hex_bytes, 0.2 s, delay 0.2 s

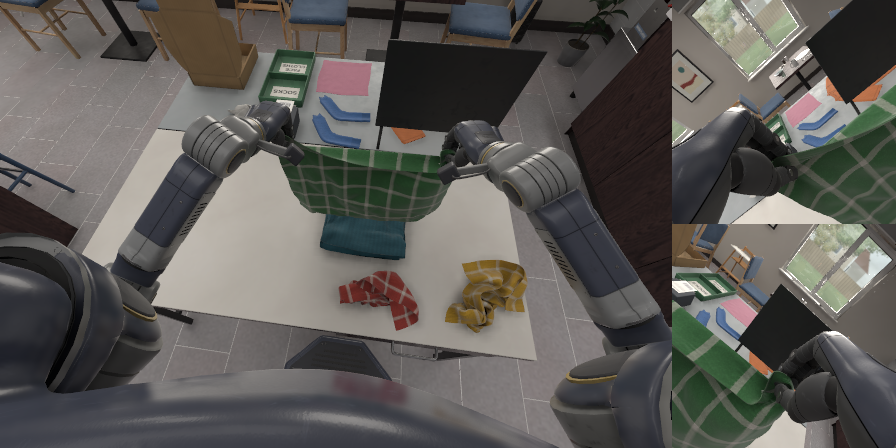R 239 458 403, -3 94 34, -6 -34 94, 0, tips 15 46 121, 21 57 125, 4 57 124, -13 53 122, -28 55 109. L -109 458 452, 9 94 33, -26 34 -90, 0, tips 15 -39 125, 21 -51 126, 4 -48 126, -12 -47 122, -28 -49 109. Base. Head 8 62. Camera 1681, 0 88 47, 100 0 0

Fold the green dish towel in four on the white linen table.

800800800800800800FFF800800800800800800800800800800800800800800800800800800800800800FFF8008008008008008008008008008008008008008008007BDB067FF800800
